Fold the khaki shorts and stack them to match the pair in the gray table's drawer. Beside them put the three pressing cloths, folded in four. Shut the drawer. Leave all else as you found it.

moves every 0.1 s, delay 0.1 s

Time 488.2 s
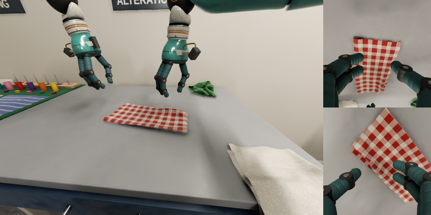C529 R508533339496600500415496447052t500465646i512533647m488534647e569477293 L448527346526596499518496598044t500531645i512471646m488470647e395443287 E506528

R485502497500519499500 L491498488501497496500
R485503497499519499500 L491498488501498497500
R485503496499519500500e487499501 L491498488501498497500
R484502496500518500500 L492497488501497497500
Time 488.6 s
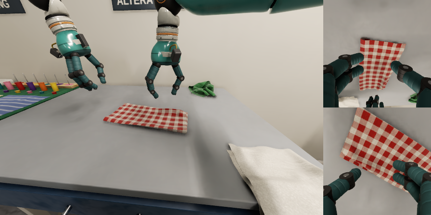C529 R501534337497600500404497473052t500465646i512533647m488534647e563478293 L445526341531595502513494599044t500531645i512471646m488470647e388442281 E506528

R485502497500518499500 L492497488500497497500
R485503497499519499500 L491498487500498497500
R485503497499519499500 L491498488501498497500
R485502497500518499500 L491498488501498497500
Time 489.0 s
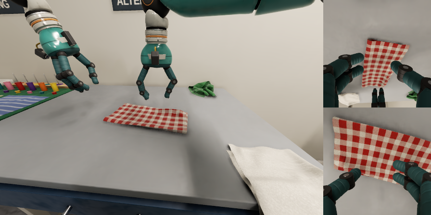C529 R495536336499600500400499502052t500465646i512533647m488534647e557478293 L441525335536593504509492599044t500531645i512471646m488470647e382442274 E506528

R484502496500518499500 L491498488501497496500
R485502496500517499500 L492498489
R491502498500511500500 L495498493500499498500
hold
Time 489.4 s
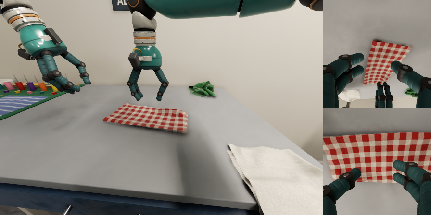C529 R489536334500600500403500524052t500465646i512533647m488534647e551479293 L438524331539592507506490599044t500531645i512471646m488470647e377442268 E506528

hold
hold
R498516503
R496532506
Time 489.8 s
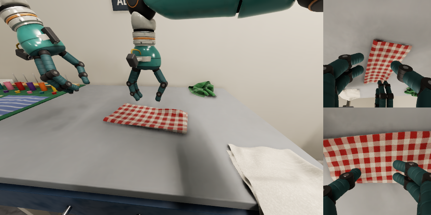C529 R489539335500600500403500525052t500465646i512533647m488534647e550480293 L438524331540592506506491599044t500531645i512471646m488470647e377442268 E506528

R495538506
R495535506
R497527504
R500517503
